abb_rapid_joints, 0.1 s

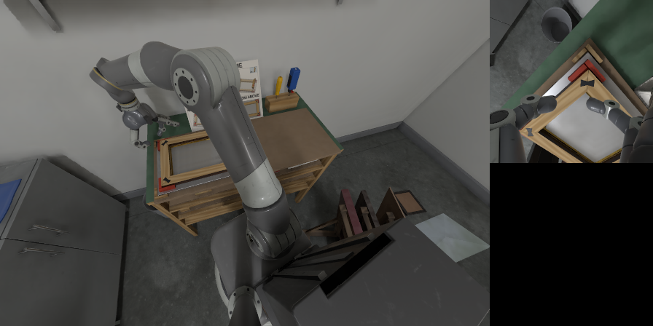R joints -5 33 26 80 -39 83 67, 642 231 117, 0 0 -100, 52 -85 0, 45, tips 0 -35 159, 30 125 157, 0 34 163, -30 121 161. Torso joints 624. Base. Head -29 56. Camera 17 122 664, 48 -28 -83, -49 -87 1
MoveAbsJ [-4.9,33.1,25.7,79.9,-38.8,82.7,67.0], vmax, fine, tool0;
g_MoveTo 45.3;
Set_thumb [0.0,-34.7,159.1];
Set_index [30.3,124.9,156.6];
Set_middle [0.0,33.9,163.3];
Set_ring [-30.3,120.7,160.5];
Set_torso [624.3];
Set_base [0.0,0.0,0.0];
Set_head [-29.2,55.6];

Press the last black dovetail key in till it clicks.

MoveAbsJ [-5.2,27.9,26.2,81.9,-38.1,86.5,66.0], vmax, fine, tool0;
g_MoveTo 64.7;
Set_thumb [0.0,-46.7,174.1];
Set_index [30.3,125.0,156.5];
Set_middle [0.0,41.8,175.5];
Set_ring [-30.3,124.8,156.6];
Set_head [-29.2,55.5];
